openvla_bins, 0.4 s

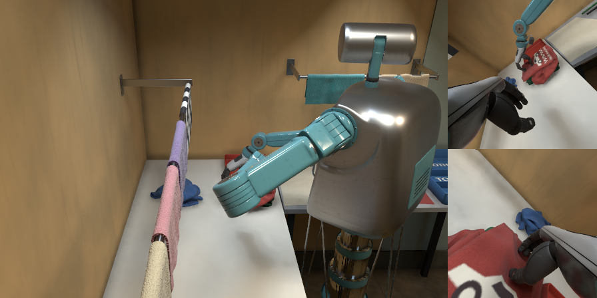R 49 151 1768, 0 89 45, -100 4 -8, 40, tips 15 20 124, 21 75 126, 4 75 125. L 85 179 1417, 0 90 44, 34 42 -84, 30, tips 15 -24 124, 21 -69 125, 4 -70 125. Base. Camera 986, 0 -89 -45

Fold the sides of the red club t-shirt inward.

128 128 128 128 128 128 48 129 142 126 128 118 126 127 122 127 128 128 128 128 128 128 80 128 128 128 128 128 128 128 128 128 128 128 128
